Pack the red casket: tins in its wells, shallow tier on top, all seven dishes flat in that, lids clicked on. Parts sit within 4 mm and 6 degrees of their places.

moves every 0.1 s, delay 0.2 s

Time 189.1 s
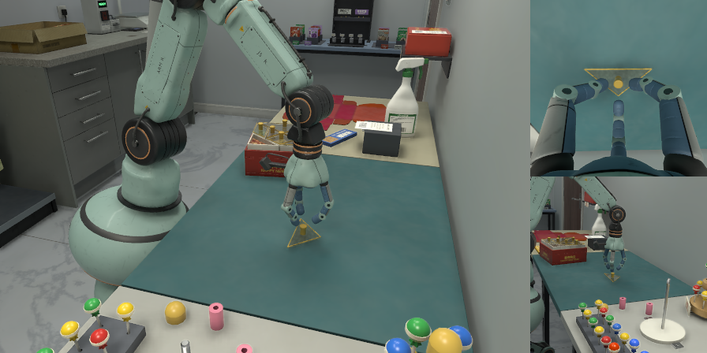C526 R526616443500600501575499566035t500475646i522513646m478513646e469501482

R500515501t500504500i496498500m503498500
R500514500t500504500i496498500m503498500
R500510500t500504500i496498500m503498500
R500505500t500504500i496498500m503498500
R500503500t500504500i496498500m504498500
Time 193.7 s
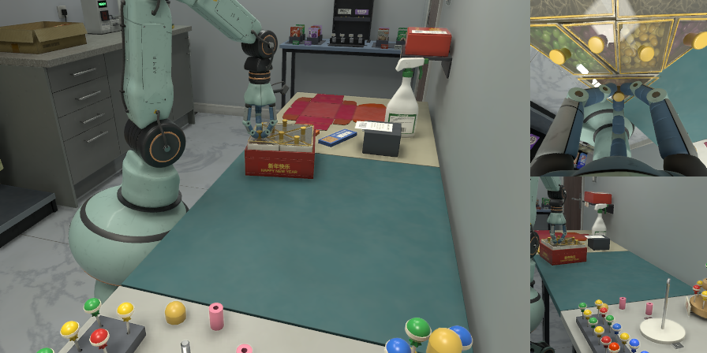C526 R502601533499600499510499400008t500489646i510506646m488506645e444495484

R500511500
R500513500
R500513500
hold
hold
R500506499t500505498i493495497m508496497
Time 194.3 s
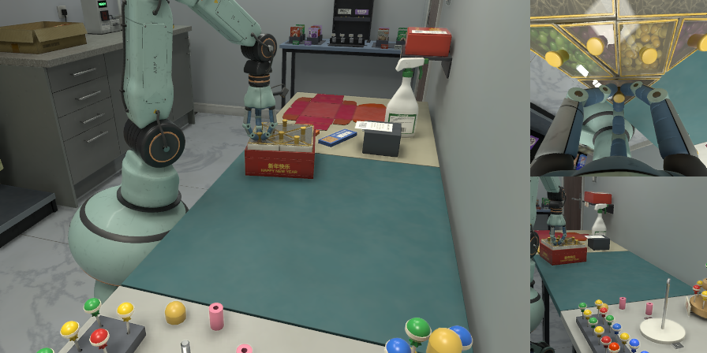C526 R502602533500600500510500400008t500489645i509506645m488507645e445495485

R500500499t500499500i499500500m501500500
R500498500t500498500i502501500m498501500
R500497500t500497500i503502500m497502500
Rt500494500i506504500m495503500
Rt500493501i506503501m495503501
Rm497502501
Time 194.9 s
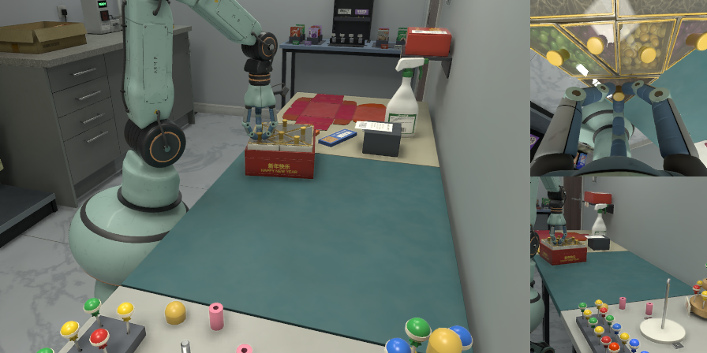C526 R502601533499600499510499400014t500486645i512508646m486508645e445495484

hold
hold
R500497500t500499500i501501500
R500492500
R500481500
R500471500
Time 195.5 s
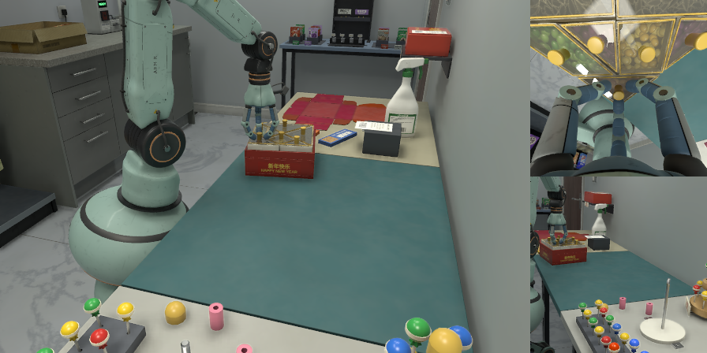C526 R502600533499600499510499400026t500479646i518510646m482511646e444495484

R500463500
R500461500
R501462500
R501466500
R500477500
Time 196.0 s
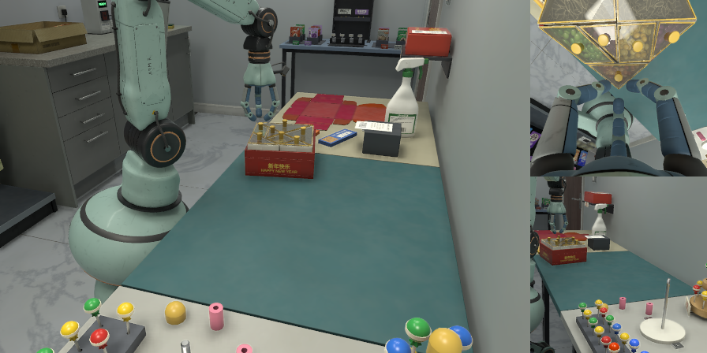C526 R501584533500600499510499400026t500479646i518511646m482511646e439495479

R500488500
hold
hold
hold
R500500500
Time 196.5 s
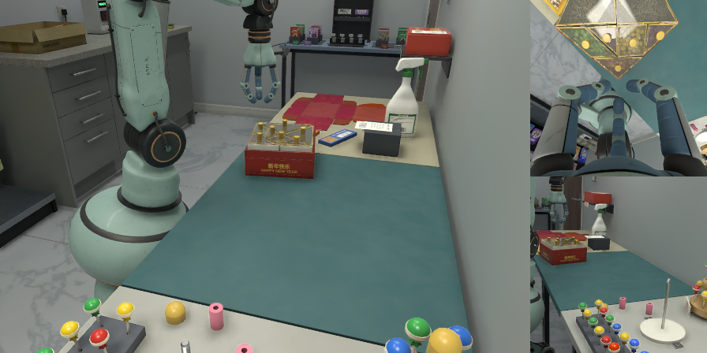C526 R502573533499600499510499400026t500479646i518511646m482511646e437495477

hold
hold
hold
hold
hold
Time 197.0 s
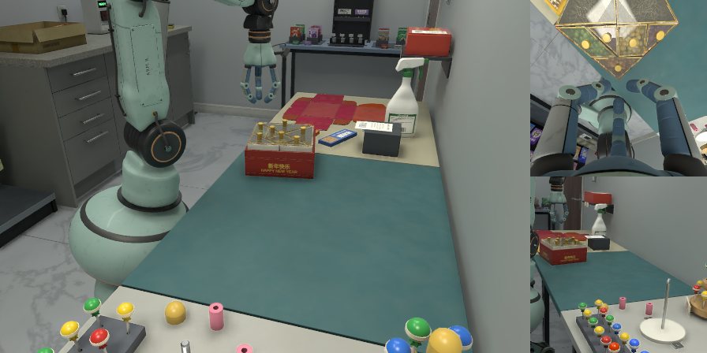C526 R502573533499600499510499400026t500479646i518511646m482511646e437495477

hold
hold
hold
hold
hold
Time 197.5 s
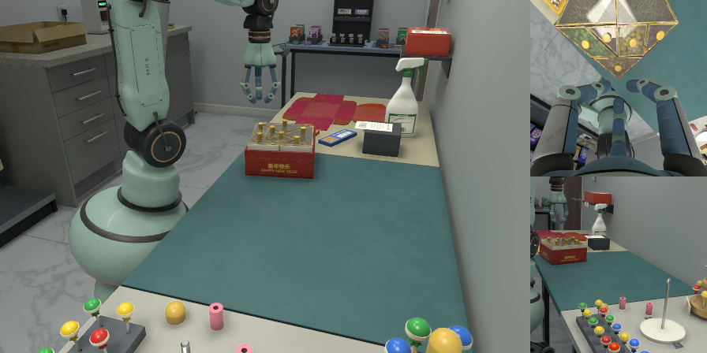C526 R502573533499600499510499400026t500479646i518511646m482511646e437495477

done
